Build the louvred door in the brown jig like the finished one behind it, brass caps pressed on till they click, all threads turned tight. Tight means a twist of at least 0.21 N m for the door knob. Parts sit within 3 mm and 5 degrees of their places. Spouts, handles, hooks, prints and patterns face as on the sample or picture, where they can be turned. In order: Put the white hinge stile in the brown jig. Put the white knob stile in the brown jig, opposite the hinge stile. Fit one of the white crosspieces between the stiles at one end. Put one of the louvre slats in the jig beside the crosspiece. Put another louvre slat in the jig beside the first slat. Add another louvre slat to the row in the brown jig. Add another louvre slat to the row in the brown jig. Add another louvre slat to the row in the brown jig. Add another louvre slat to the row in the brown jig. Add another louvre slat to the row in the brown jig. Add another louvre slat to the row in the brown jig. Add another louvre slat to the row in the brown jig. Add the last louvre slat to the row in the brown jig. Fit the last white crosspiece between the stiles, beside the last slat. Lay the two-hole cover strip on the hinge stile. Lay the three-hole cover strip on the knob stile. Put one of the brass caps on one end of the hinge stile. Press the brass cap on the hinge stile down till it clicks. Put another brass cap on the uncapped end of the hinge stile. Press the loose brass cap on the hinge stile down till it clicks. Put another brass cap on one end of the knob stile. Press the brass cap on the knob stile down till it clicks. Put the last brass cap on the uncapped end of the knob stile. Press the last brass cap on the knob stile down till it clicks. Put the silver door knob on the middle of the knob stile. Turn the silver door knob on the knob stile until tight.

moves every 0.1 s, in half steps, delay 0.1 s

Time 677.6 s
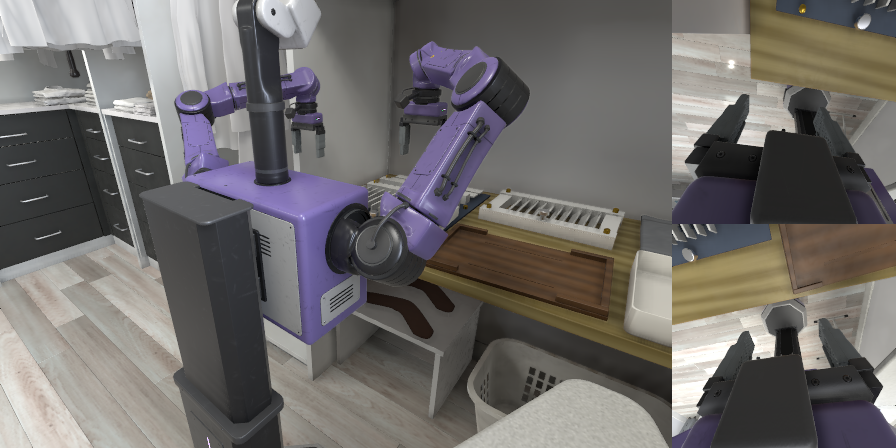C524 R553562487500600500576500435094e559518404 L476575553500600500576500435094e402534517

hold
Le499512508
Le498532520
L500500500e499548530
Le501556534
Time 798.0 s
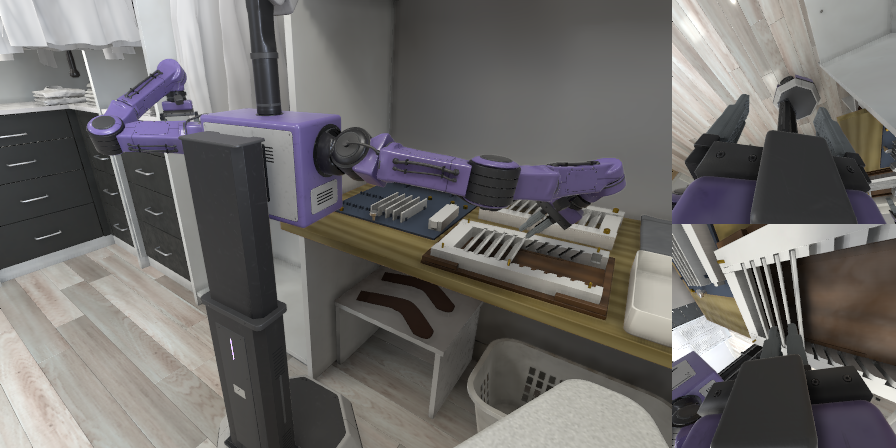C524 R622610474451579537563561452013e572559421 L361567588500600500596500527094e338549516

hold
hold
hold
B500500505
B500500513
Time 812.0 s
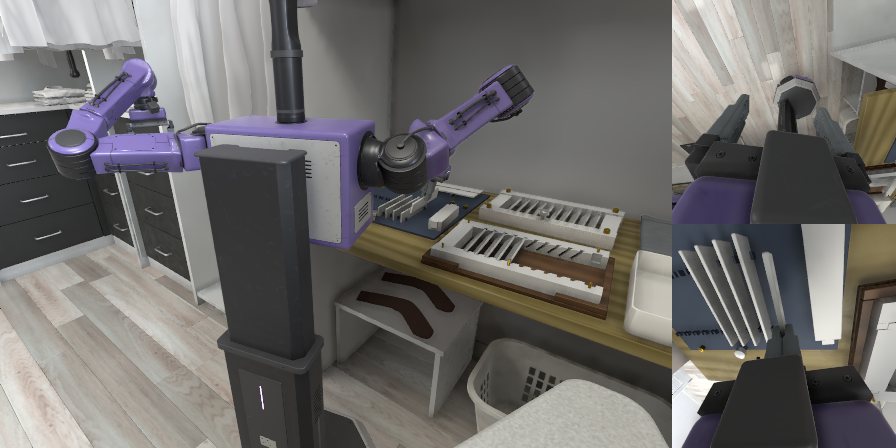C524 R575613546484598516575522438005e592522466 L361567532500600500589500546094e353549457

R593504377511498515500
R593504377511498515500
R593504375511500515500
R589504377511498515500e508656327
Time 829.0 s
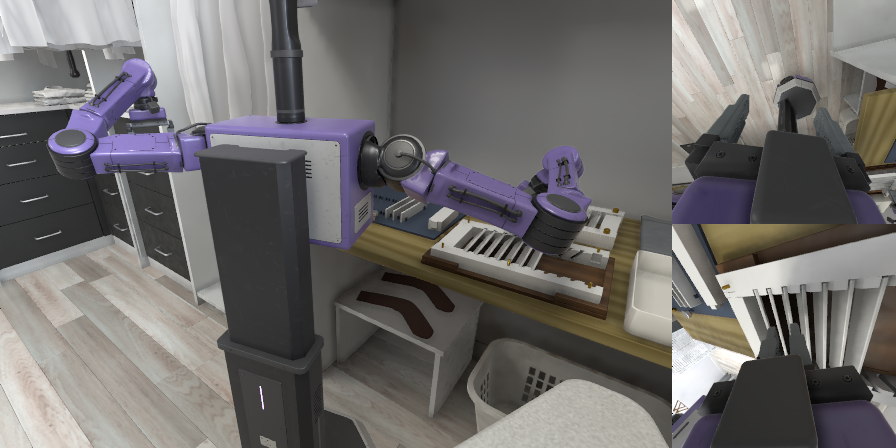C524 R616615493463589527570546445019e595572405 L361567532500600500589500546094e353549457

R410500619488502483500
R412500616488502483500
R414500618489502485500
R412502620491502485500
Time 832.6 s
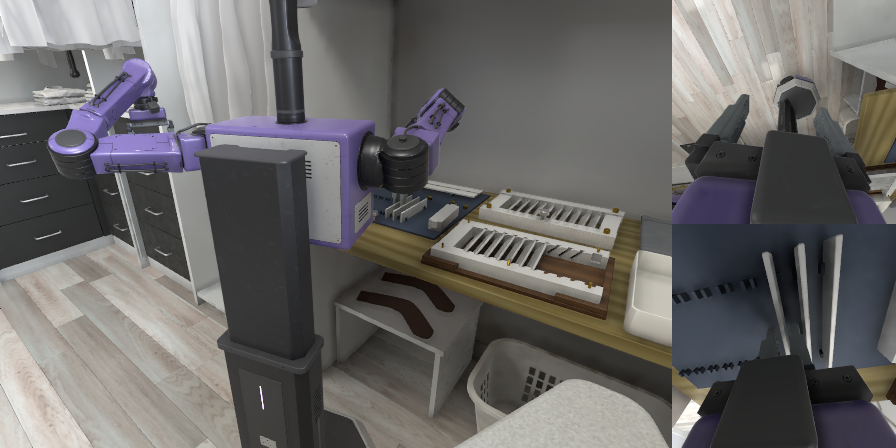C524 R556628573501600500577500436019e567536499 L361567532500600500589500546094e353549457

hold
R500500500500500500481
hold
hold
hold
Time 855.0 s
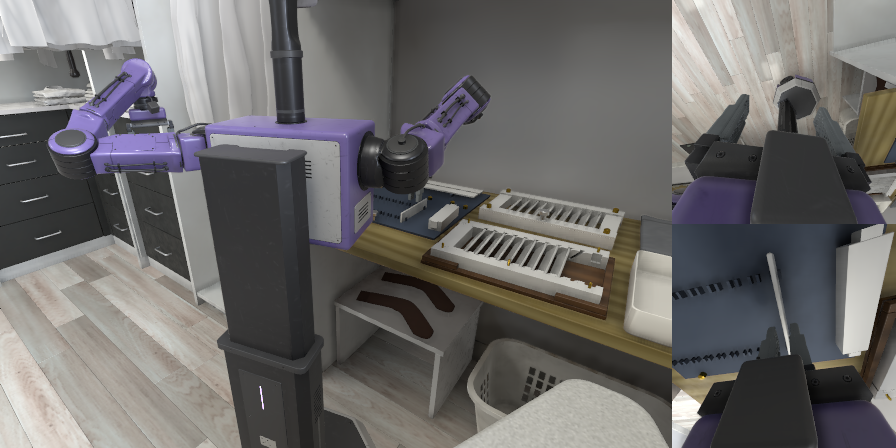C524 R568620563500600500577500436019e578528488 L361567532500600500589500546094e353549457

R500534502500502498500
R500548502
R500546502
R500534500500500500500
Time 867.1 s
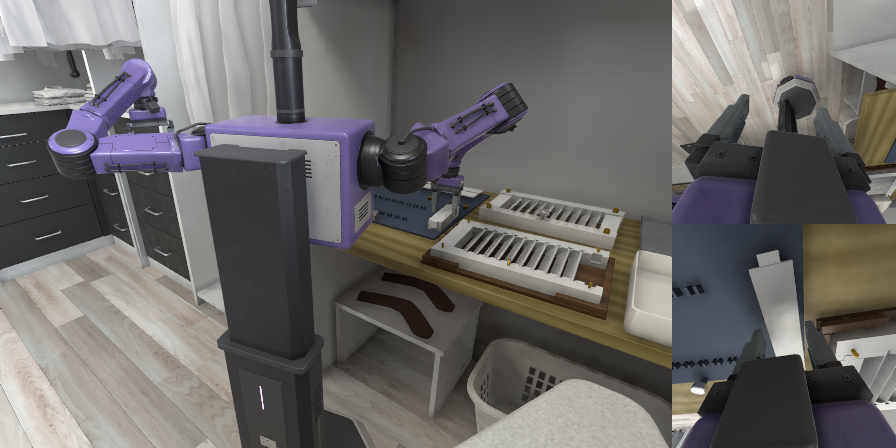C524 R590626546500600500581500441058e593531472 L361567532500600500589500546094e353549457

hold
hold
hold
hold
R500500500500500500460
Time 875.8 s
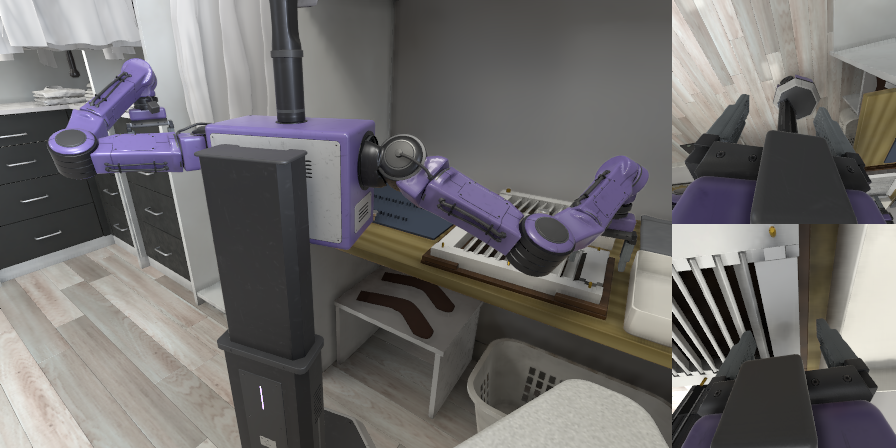C524 R655621447501600500586499448092e588582399 L361567532500600500589500546094e353549457

R486492479501438494500e475532492
R484492477501430494500e471536491
R484494475501426492500e470526485
R484494475499424492500e470518479
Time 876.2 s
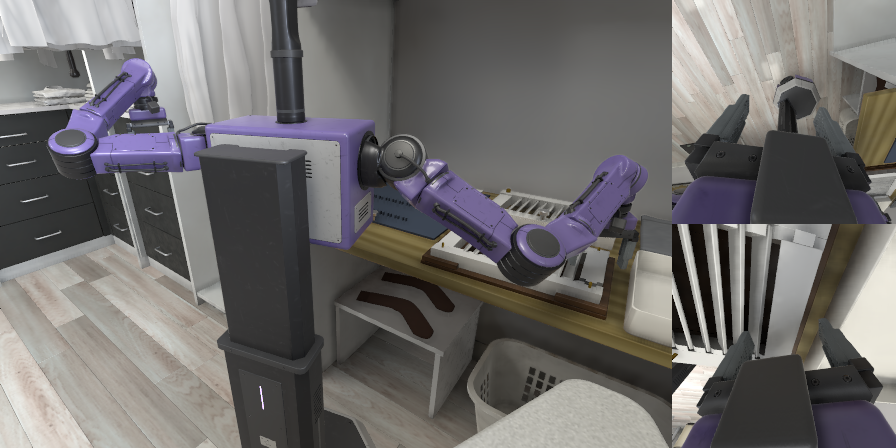C524 R653619444504600502598496479094e584586397 L361567532500600500589500546094e353549457

R482496476499424492500
R482498476499424492500
R482498478501426494500e470516481
R484500479501428494500e472512482
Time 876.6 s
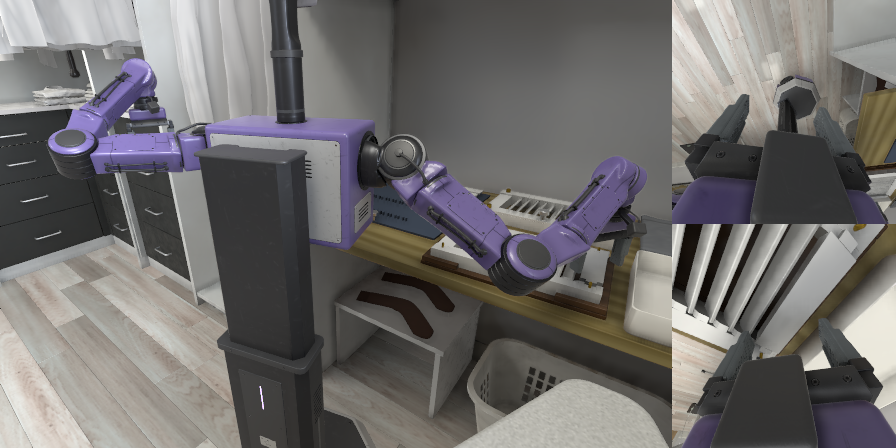C524 R650619441507600504598492520094e580589395 L361567532500600500589500546094e353549457

R484500479501432494500e475514486
R484500479499436494500e474510484
R486502481499440494500e476504482
R486502483499444494500
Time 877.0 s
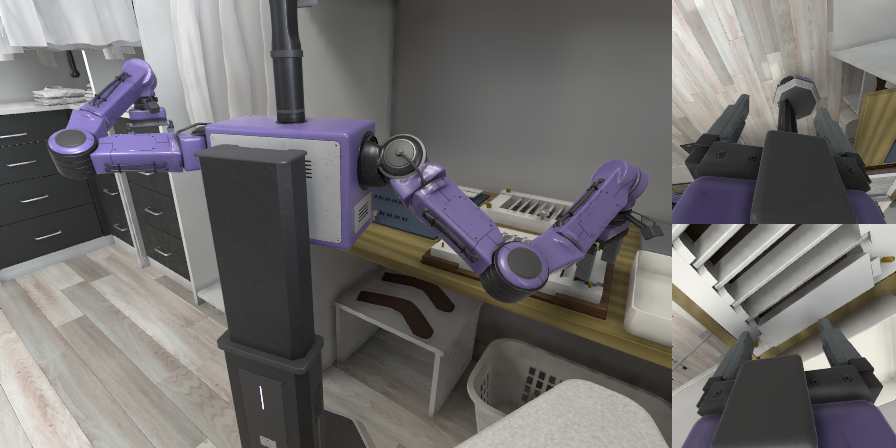C524 R648619437509599508584488553094e576592392 L361567532500600500589500546094e353549457

R489504485501450494500
R489506487502456496500e483506489
R491510491502468498500e485502489
R493514493500476498500e489498489
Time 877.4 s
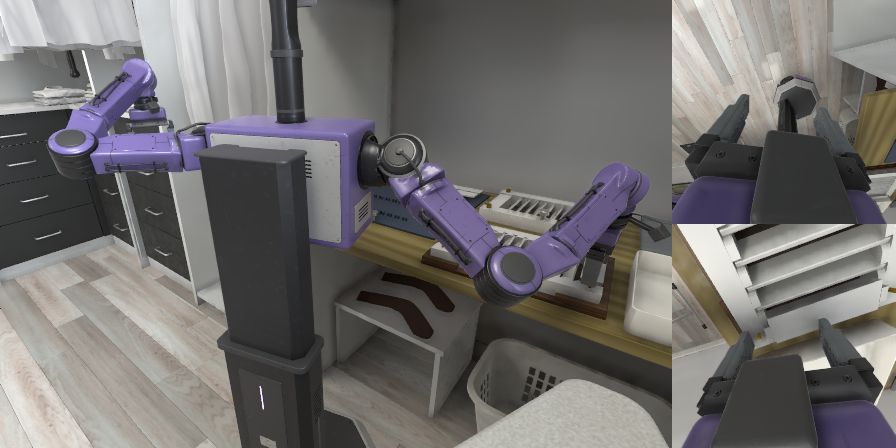C524 R646620435509599511566486574094e572593390 L361567532500600500589500546094e353549457

R496514496e493498493
hold
hold
hold
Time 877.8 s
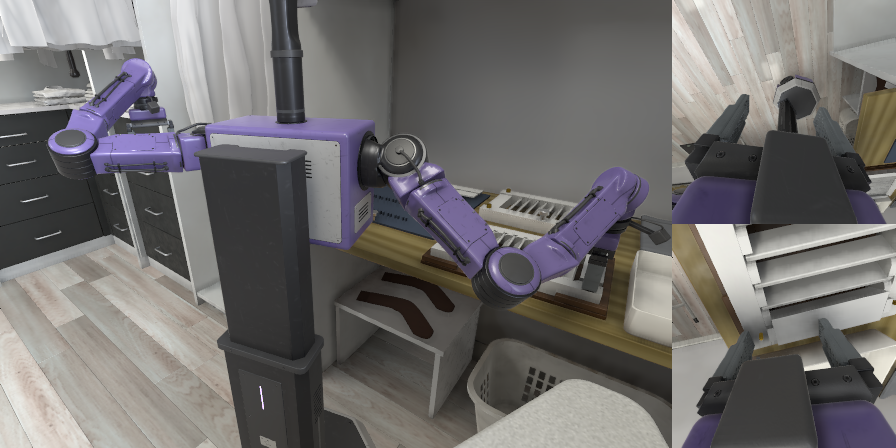C524 R645621434509599511560486579094e571592389 L361567532500600500589500546094e353549457

hold
R500508498
R500514498
R500522498
R500524498e494502497
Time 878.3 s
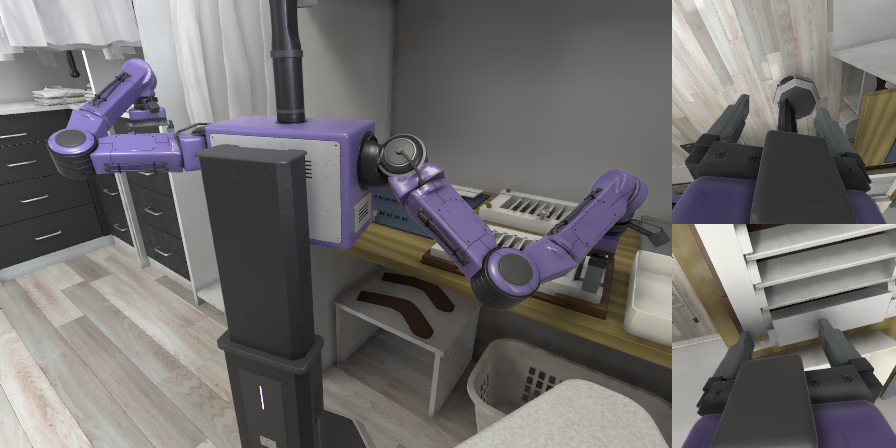C524 R645622434509599511560486579094e570593389 L361567532500600500589500546094e353549457

R500528498500500500500e493496493
R498534496498500502500e493492489
R498540496496500504500
R497542494493500507500
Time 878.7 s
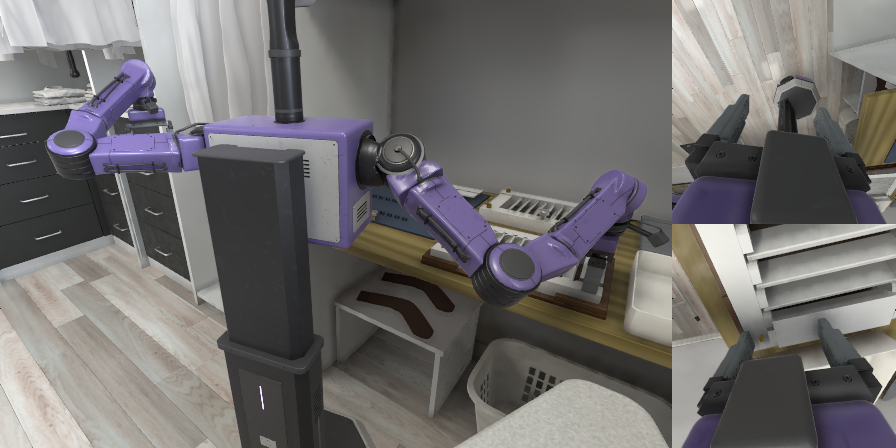C524 R645623434508599509560488579093e571591388 L360567532500600500589500546094e353549457

R497544494493502507500
R497544494493502507500
R498542496495502507500
R497542494497502506500 L508494499
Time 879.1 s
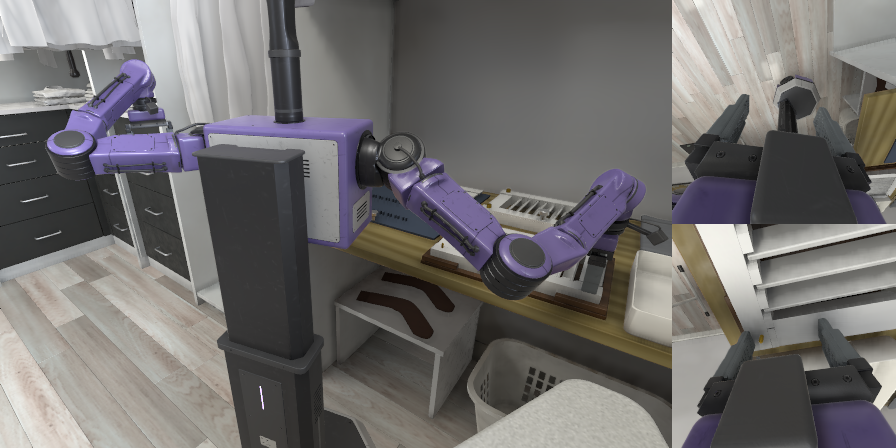C524 R645624434503600502560496580093e574586387 L360567532500600500589500546094e353549457

R497540494498502504500
hold
R497536494508502497500
R498536496510502495500 L508496497
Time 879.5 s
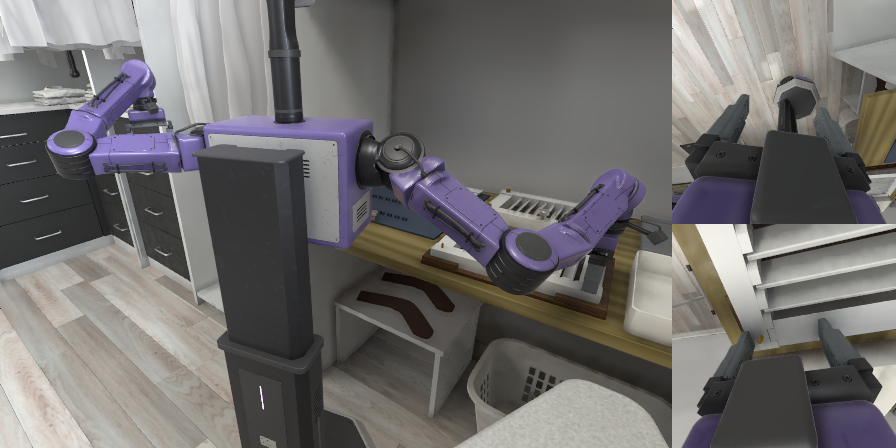C524 R645625434501600500560500580093e577584388 L360567532500600500589500546094e353549457

hold
R497536494509502493500
hold
hold
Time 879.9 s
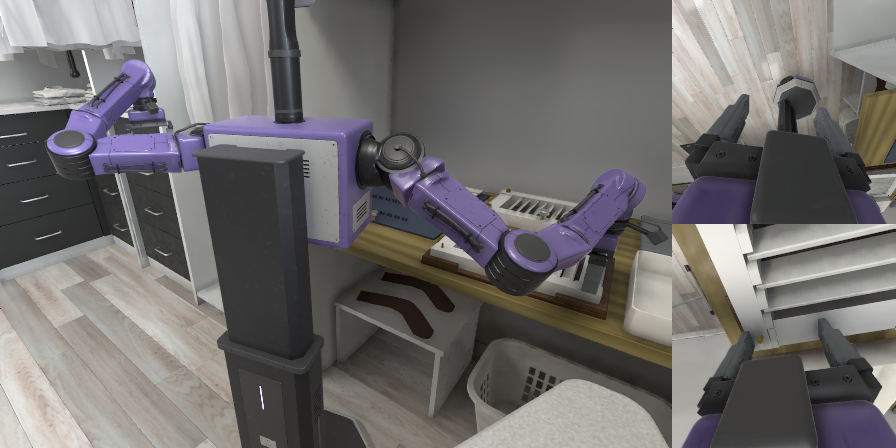C524 R645624434502600501560499580093e576585388 L360567532500600500589500546094e353549457

hold
hold
R498538496499502490500
R497540494493500485500e470534497
R497540494499502492500
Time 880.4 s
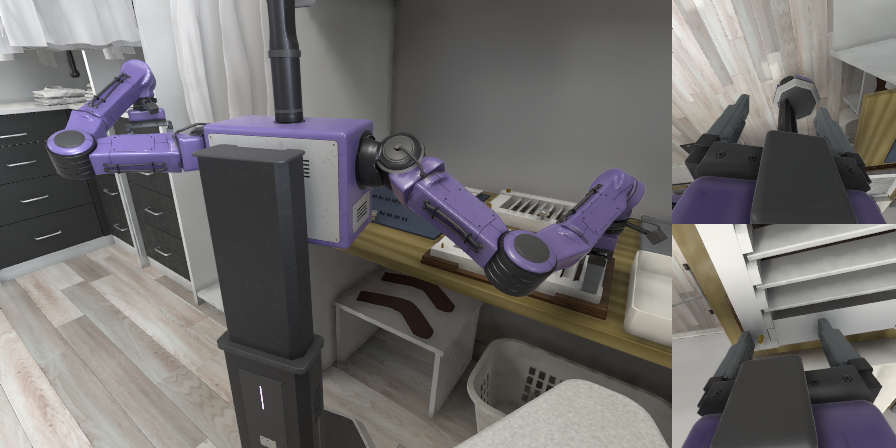C524 R645624434504600497560500580093e576585387 L360567532500600500589500546094e353549457

R497540494510502505500
R499540494522502518500
R499540494524502522500
R499538494515502509500
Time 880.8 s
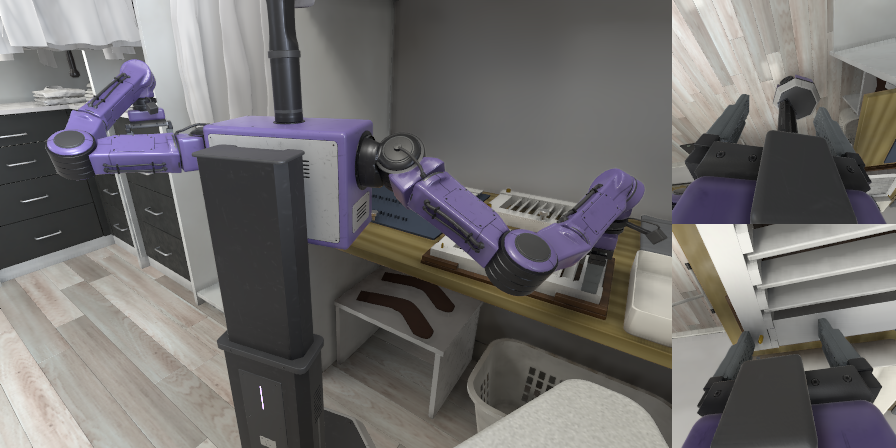C524 R645625434500600501560500580093e576585388 L360567532500600500589500546094e353549457

R499540494501502492500
R499540494492502481500e463538493
R499540494490502477500
R499540494499502490500
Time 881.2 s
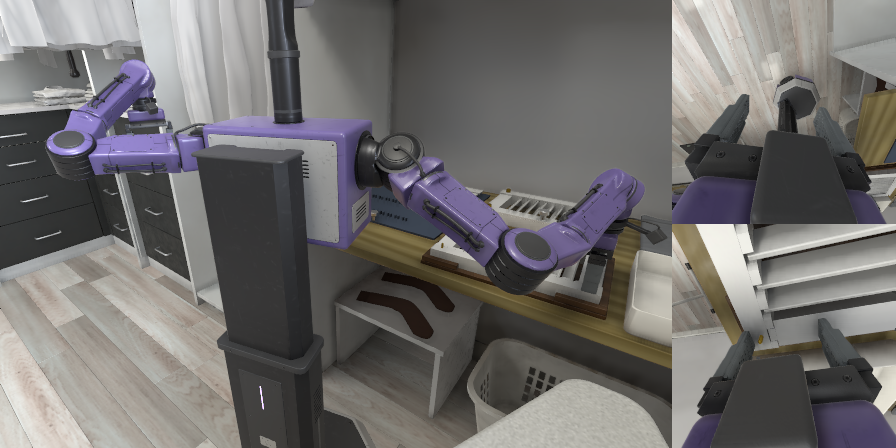C524 R645625434503600498560500580093e577584388 L360567532501600500589500546094e353549457

R499540494510502505500
R499540494522502520500
R499540494524502522500
R499538494517502507500
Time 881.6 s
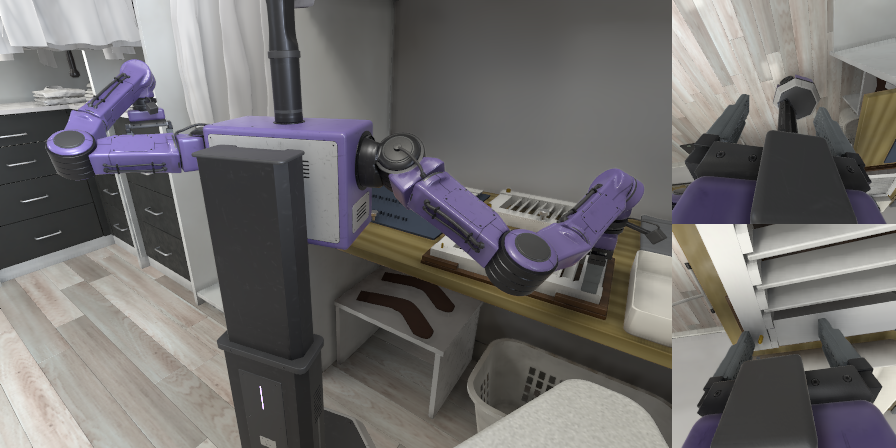C524 R645625434500600500560500580093e576585388 L360567532500600500589500546094e353549457

R499536494507502491500e464542497
R499536494505502486500e462544497
hold
hold
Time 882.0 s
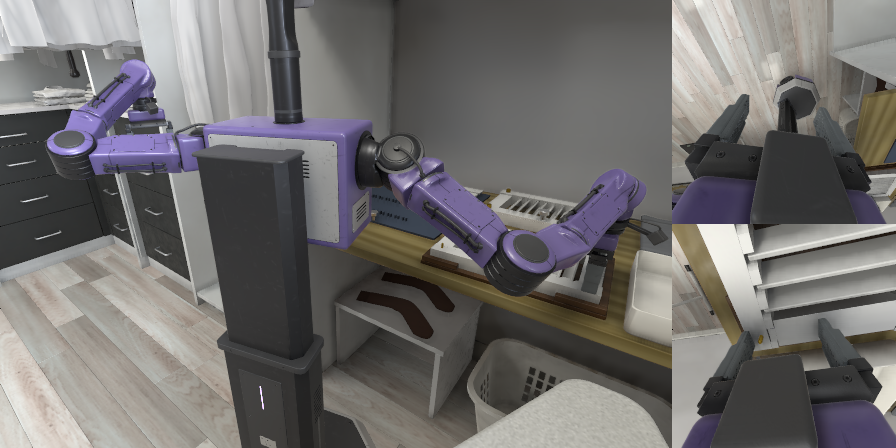C524 R645624434501600501560499580093e576585388 L360567532500600500589500546094e353549457

hold
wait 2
R500520496506504497500
R500504498504504498500
R502480498502504500500
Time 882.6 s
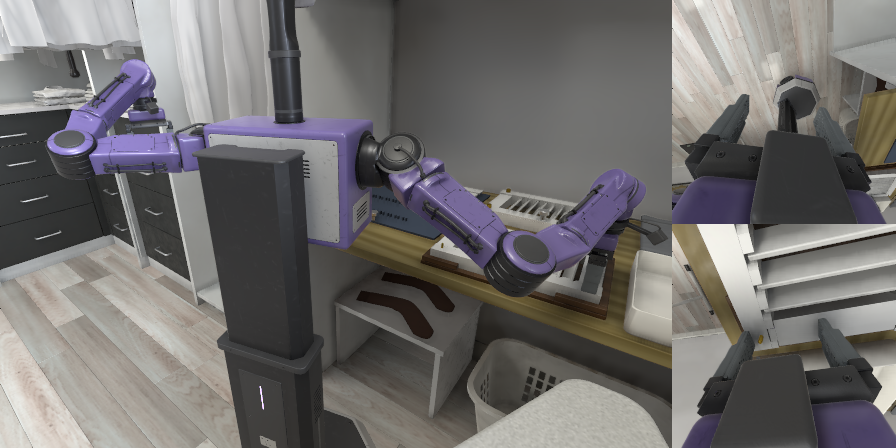C524 R645624434501600501560499580093e576585388 L360567532500600500589500546094e353549457

R500460500
R500456502
hold
hold
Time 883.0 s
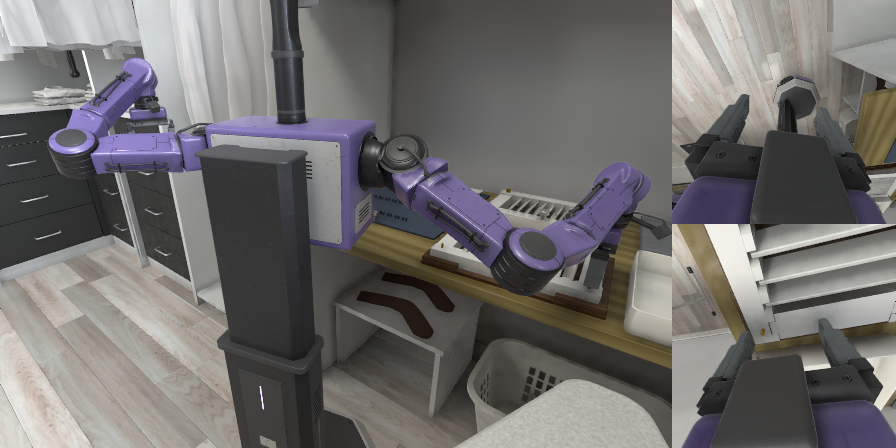C524 R645620433501600501561498579094e576582386 L361566532500600500589500546094e353549457

hold
hold
hold
R486496517e500502502
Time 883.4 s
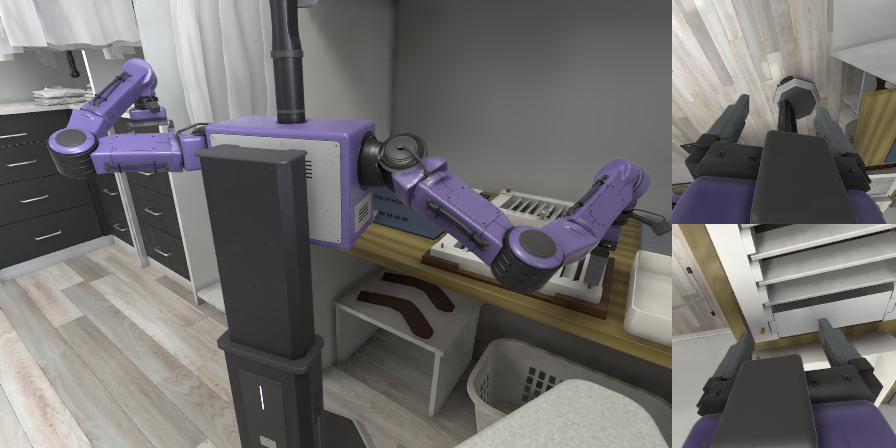C524 R645619434501600502561498579094e577582386 L361566532500600500589500546094e353549457

R467494539e502498500
R444494571e504492500
R424498595498500502500e510484499
R412500612e518478504
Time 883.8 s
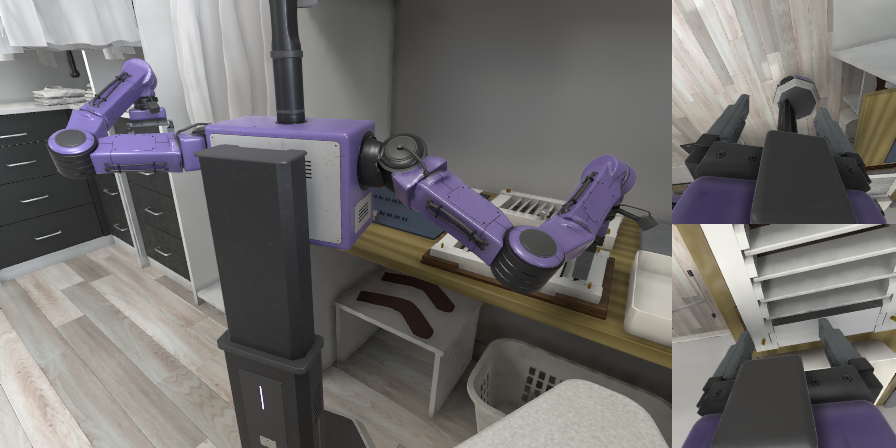C524 R640618440502600501561498579094e577582386 L361566532500600500589500546094e353549457

R404500619e527476512
R403500621e536472521
R401500623e545468530
R401502623e554462539
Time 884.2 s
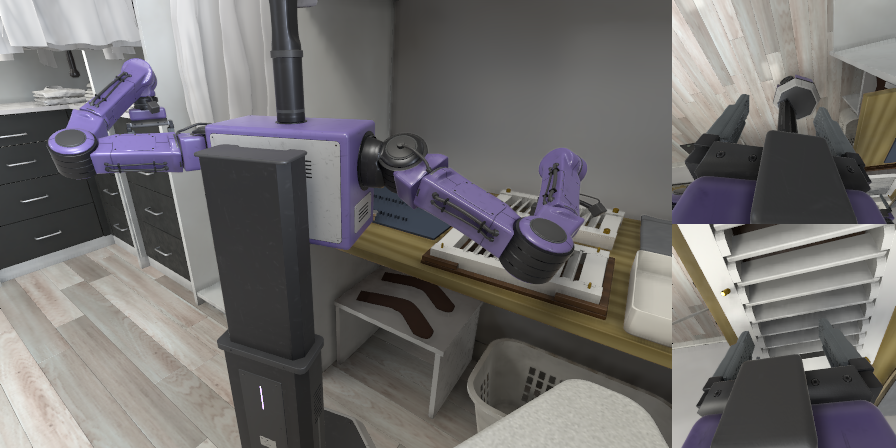C524 R626618459501600500561499579094e580578388 L361567532500600500589500546094e353549457

R401502623e563452555
R401502621e566446562
R401500621500500502500e571436580
R403500621
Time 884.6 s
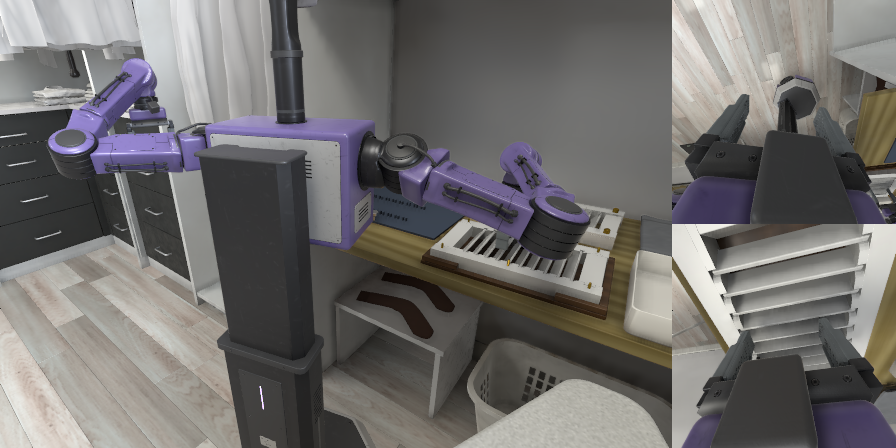C524 R610618478501600500561499579094e589571395 L361566532500600500589500546094e353549457

R406502617
R414504610
R422508597
R441516576
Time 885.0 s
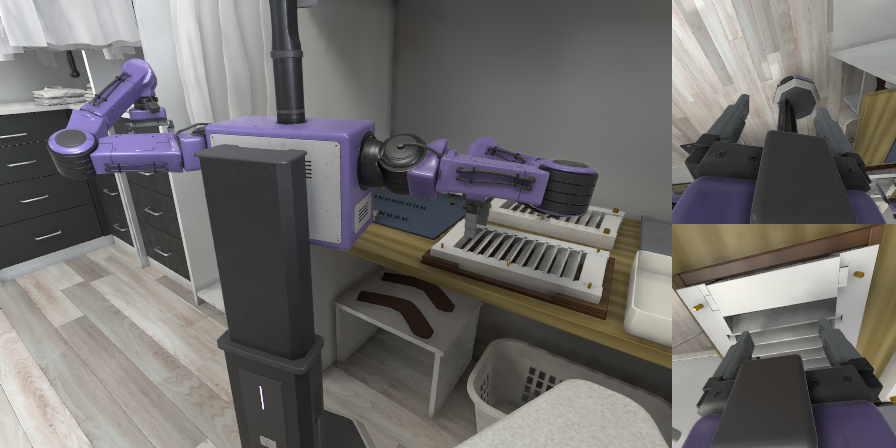C524 R596618496501600500561500579094e600559410 L361567532500600500589500546094e353549457

R459524552
R477520530
hold
hold
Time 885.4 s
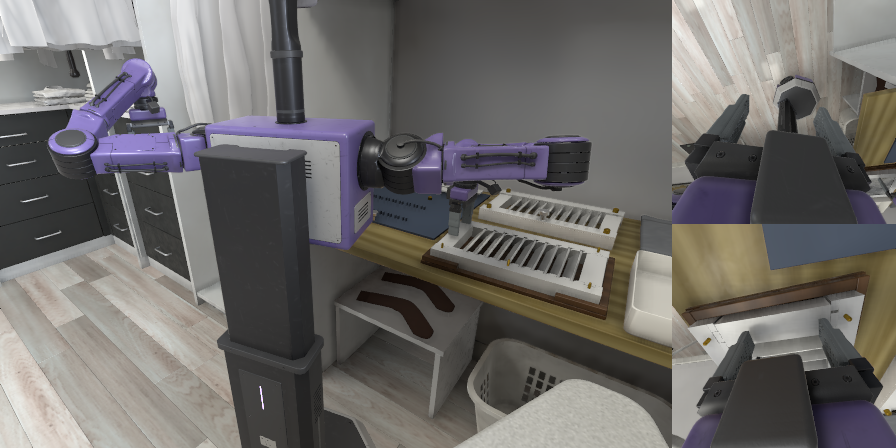C524 R590622504500600500561500579094e604550422 L361567532500600500589500546094e353549457

hold
hold
R500508502498498502500
R500514502
R500520500
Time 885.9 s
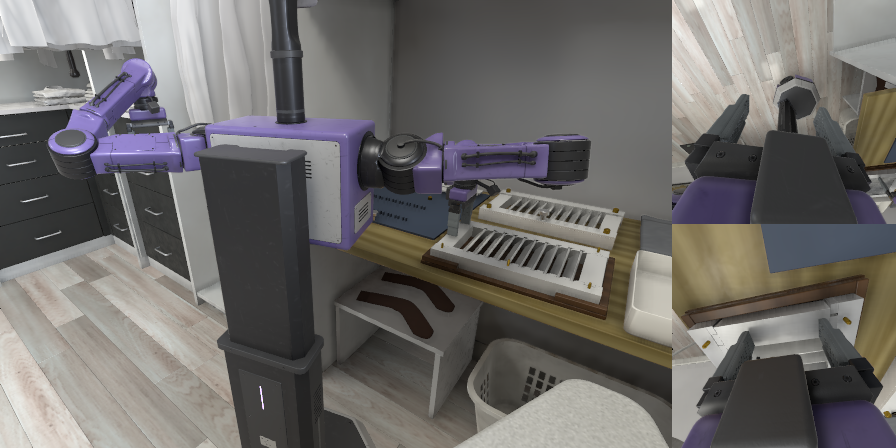C524 R589622504500600500561500579094e604549423 L361567532500600500589500546094e353549457

R500520500
R500520500
R500518500
R500518498
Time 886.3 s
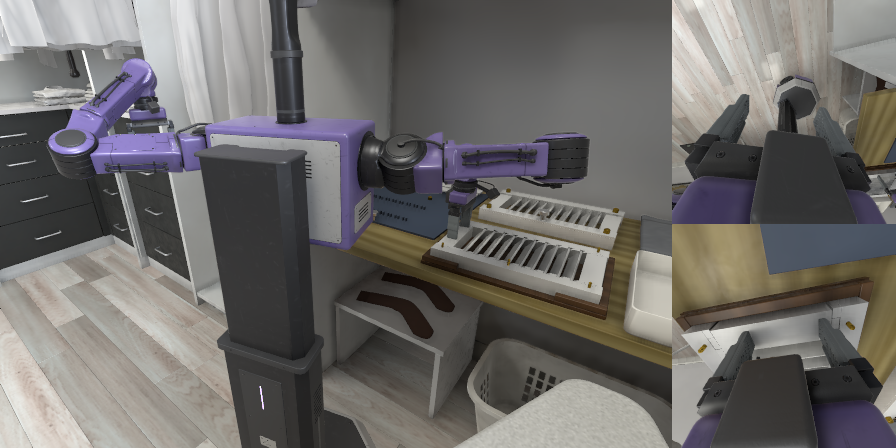C524 R589625504500600500561500580094e605549425 L361567532500600500589500546094e353549457

R500520498
hold
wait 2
R500510498
R500498498500500500500
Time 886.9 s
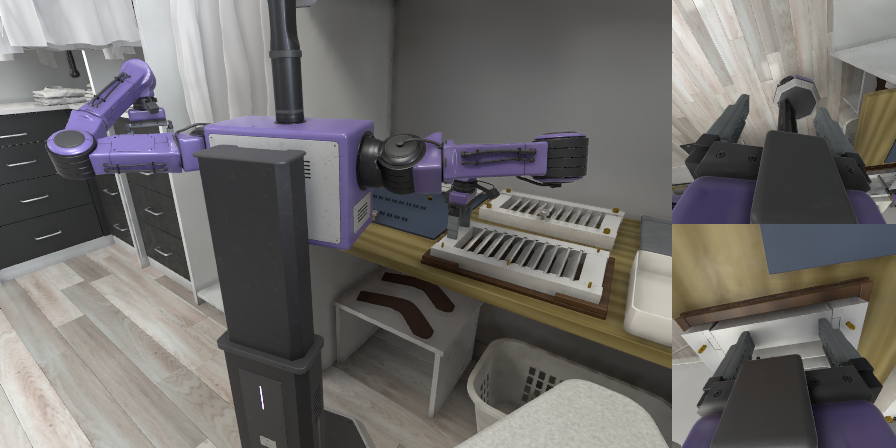C524 R589625504500600500561500580094e605549425 L361567532500600500589500546094e353549457

R500480498
R500458498
R500434500
R498424500
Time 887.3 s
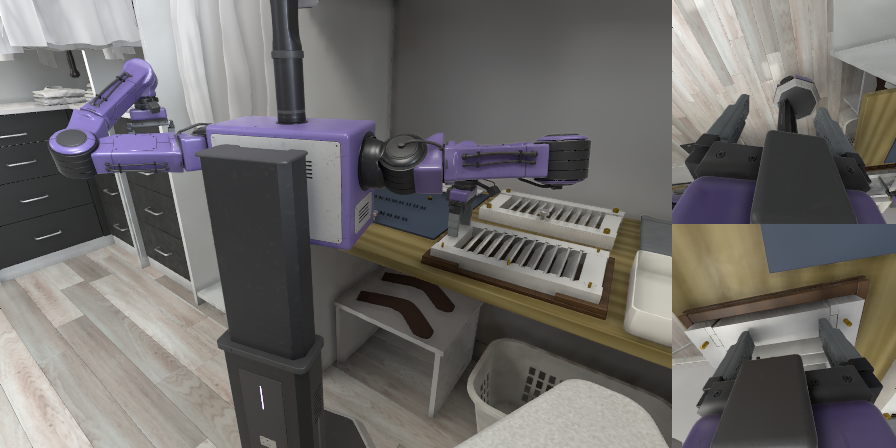C524 R590621504500600500561500580094e604549424 L361567532500600500589500546094e353549457

R498432500
R500448500
R502470500
hold
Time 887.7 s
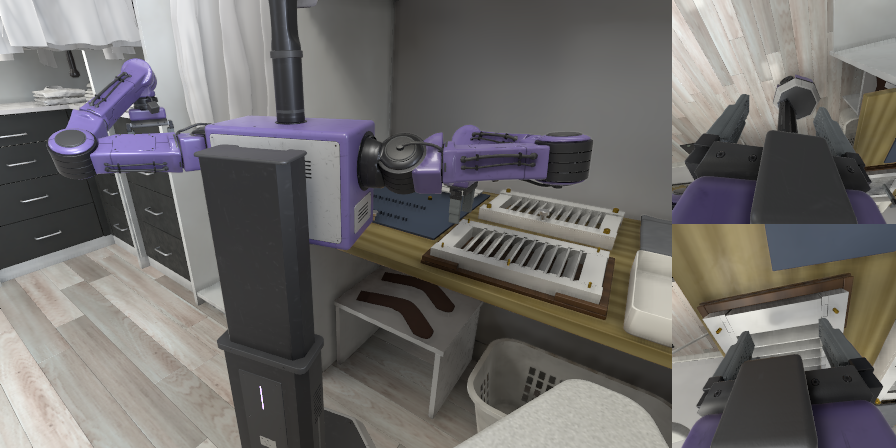C524 R589611504500600500561500580094e604548422 L361567532500600500589500546094e353549457

hold
hold
hold
R500480500
R500460500
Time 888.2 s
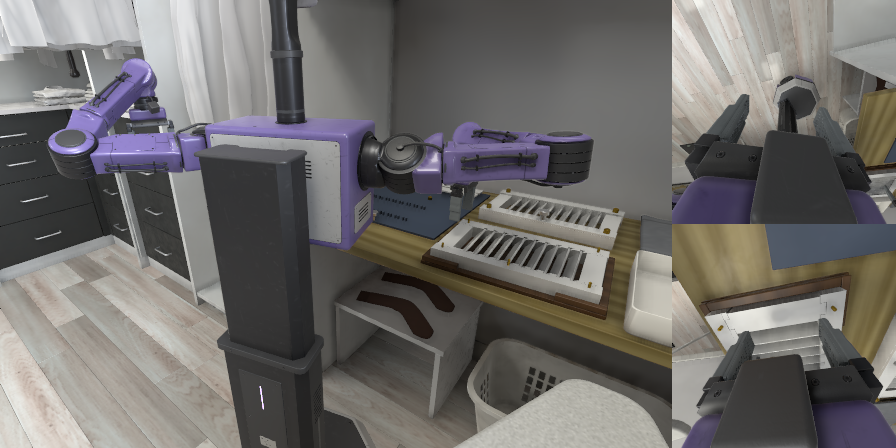C524 R589610504500600500561500580094e604548422 L361567532500600500589500546094e353549457

R500446500
R500446500
R500462500
hold
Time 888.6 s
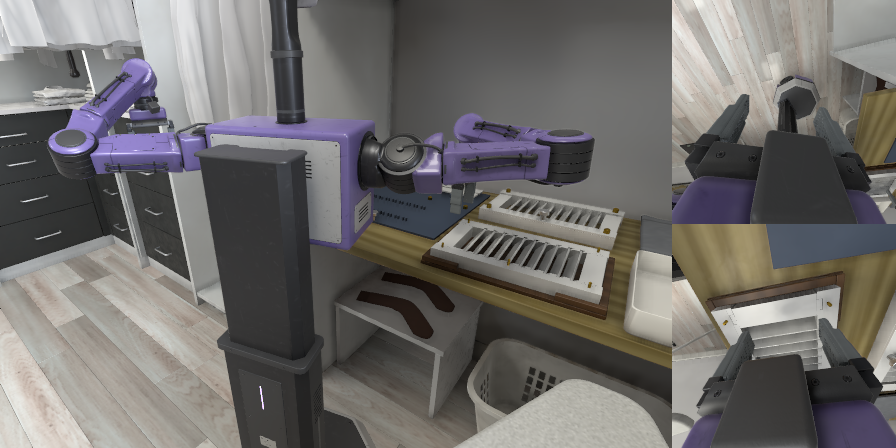C524 R589604504500600500561500580094e604547421 L361567532500600500589500546094e353549457

hold
R500498500
hold
hold
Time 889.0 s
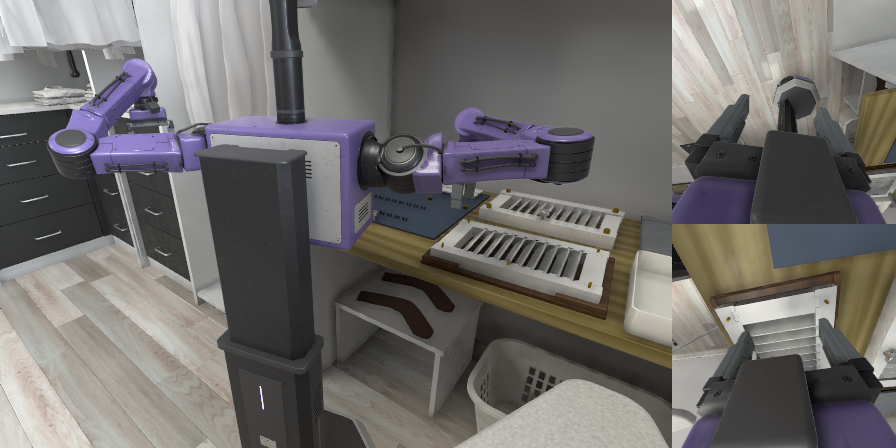C524 R590601504500600500561500580094e604547422 L361567532500600500589500546094e353549457

R498504500 L500504500
R500518500e500518500 L500518500e500518500
R500538500e500536500 L500536500e500536500
R500552500e500552500 L500550500e500550500
R500554500e500558500 L500554500e500554500
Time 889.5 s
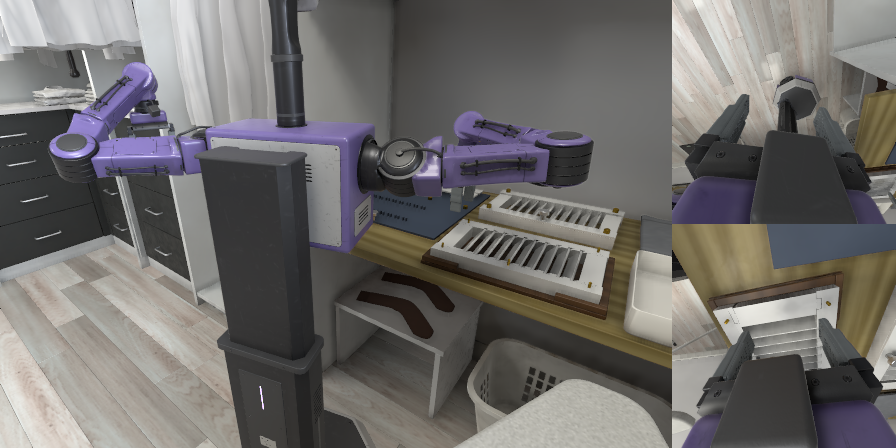C524 R589604504500600500561500580094e604549422 L361570532500600500589500546094e353551457

R500544500e500548500 L500544500e500544500
hold
hold
hold
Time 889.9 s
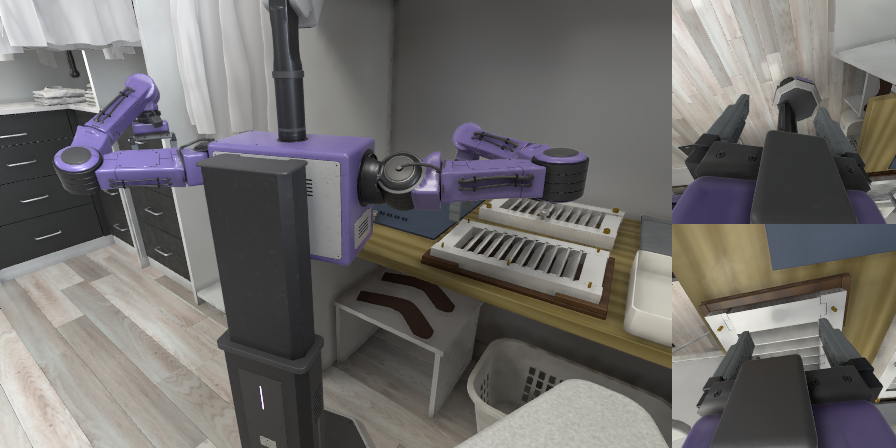C524 R589611504500600500561500580094e604556422 L361576532500600500589500546094e353558457

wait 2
B500500501
B502500507
B506500519
L498500500 B510500532
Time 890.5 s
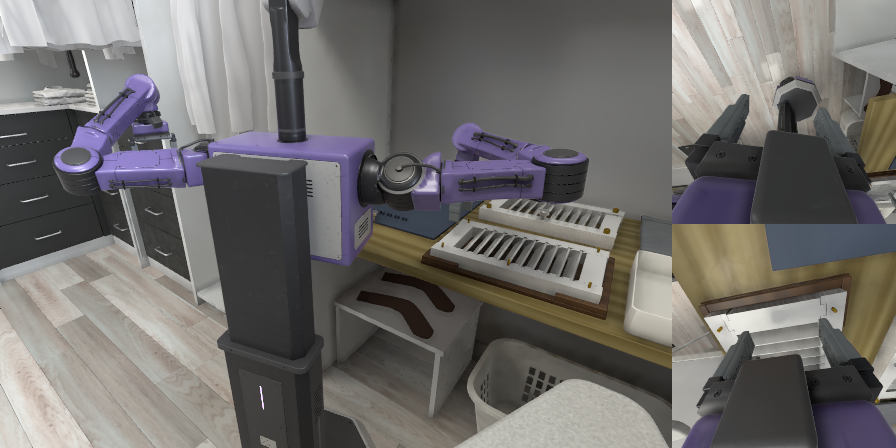C524 R589611505500600500560500580094e604557422 L361576531500600500589500546094e353559457

L498502502 B513501544
R499502506 B515501554
B518501562
L498500498 B521501568
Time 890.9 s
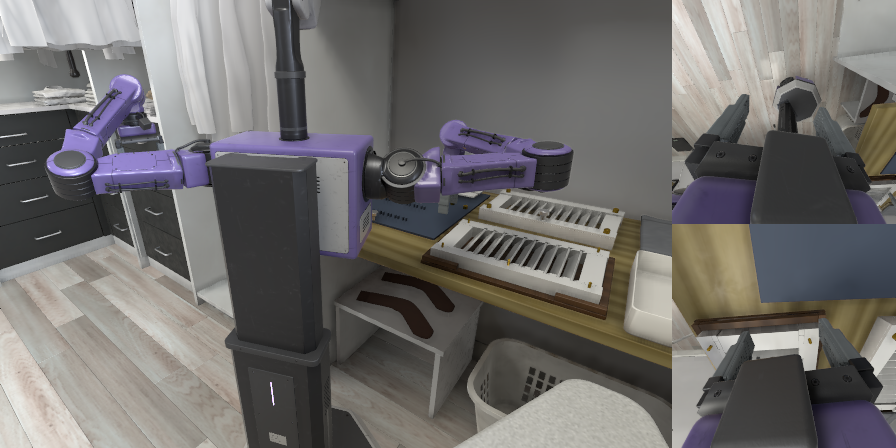C524 R581611527500600500548500588094e608557452 L351577521500600500581500558094e355559444

B523502575
L500500500 B523502580
R498500502 B524502581
B524502579
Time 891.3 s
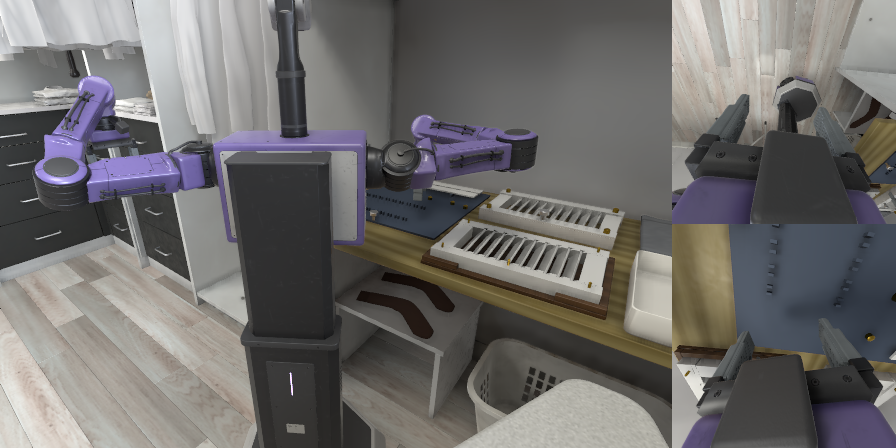C524 R566611555500600500531500595094e607556482 L342576504500600500568500573094e359559431

B523502578
B522502575
B521502569
B518501561
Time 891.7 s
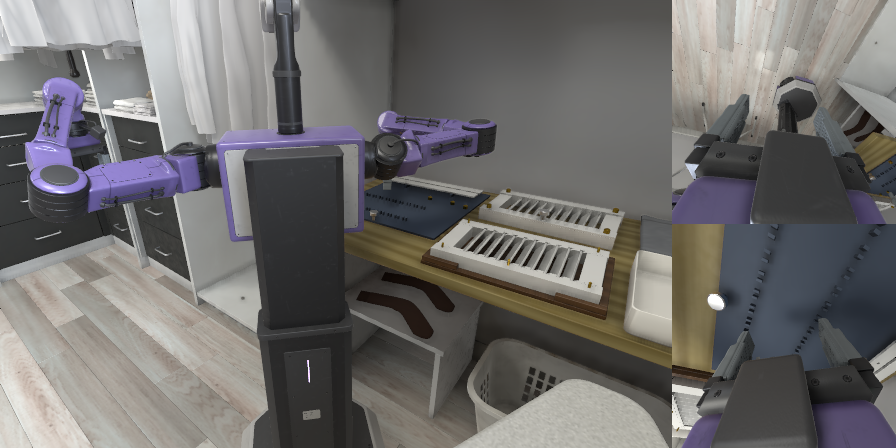C524 R541611584500600500508500600094e598556522 L334577483500600500550500586094e368559416

B515501552
R502498498 B512501543
L500500498 B510501533
R504500498 L500500500 B506501520
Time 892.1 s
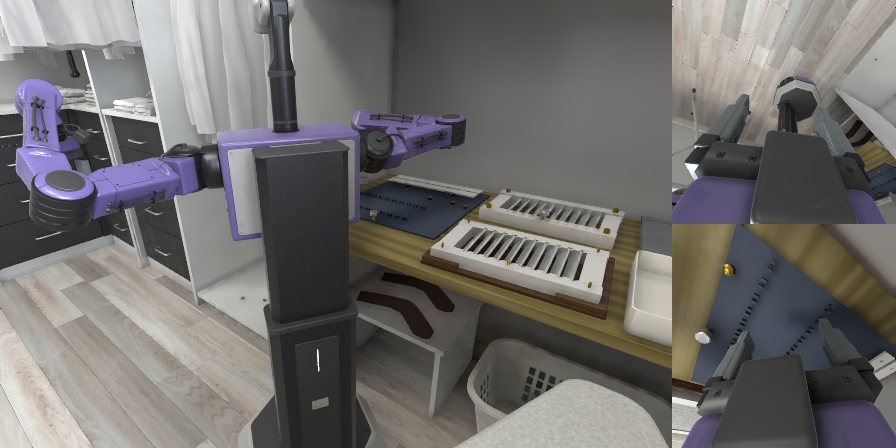C524 R521611600500600500492500600094e587556548 L332577468500600500536500593094e376559407

L500500502
R504500498
L502498500
hold
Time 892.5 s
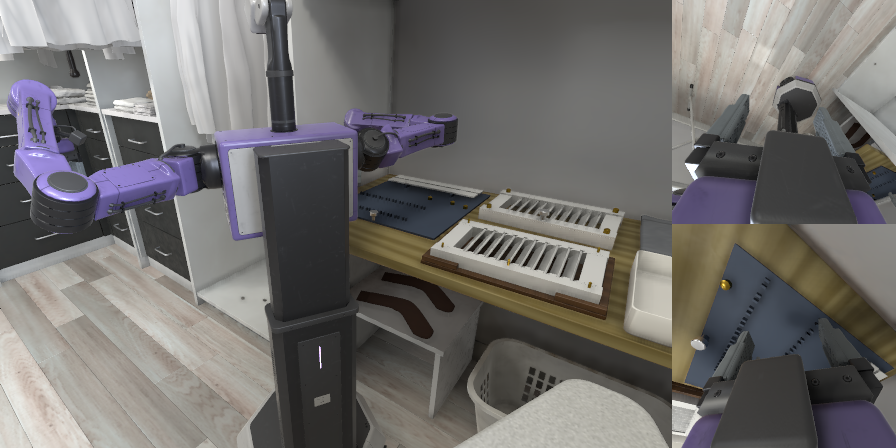C524 R516611603500600500489500599094e584557553 L332577465500600500533500594094e378559405

hold
R504500502500502500460 B500500500
R529502507500506500460
R560502515500512500460
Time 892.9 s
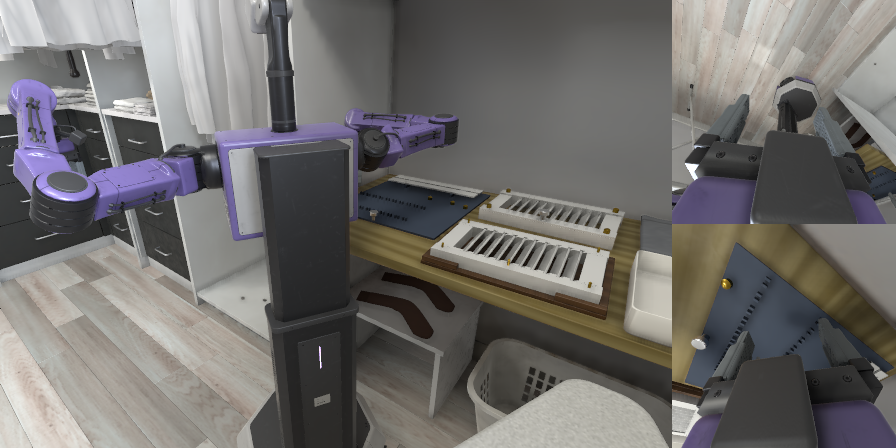C524 R516611602500600500489500599092e584557552 L332577465500600500533500594094e378559405

R596504523500520500488
R623504531500526500500
R642506537500532500500
R650506539500534500500
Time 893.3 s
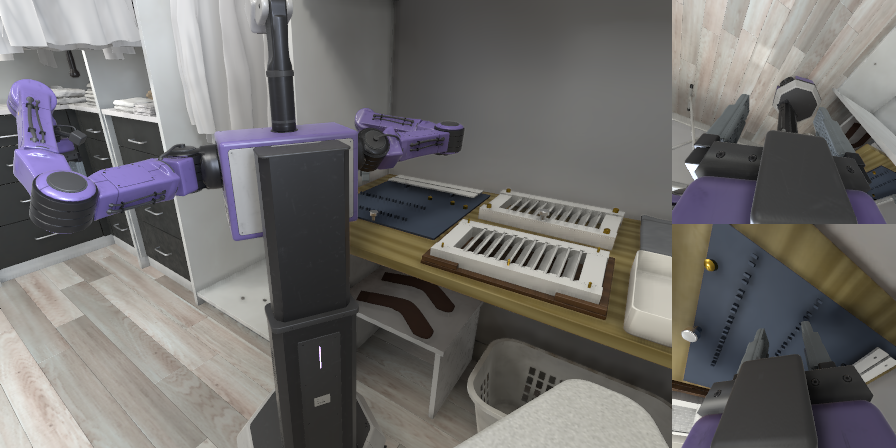C524 R528611605500600500498500600049e588564546 L332577465500600500533500594094e378559405

R654506538500534498500
R654506538500534498500
R656506538500534498500
R654506538500534498500
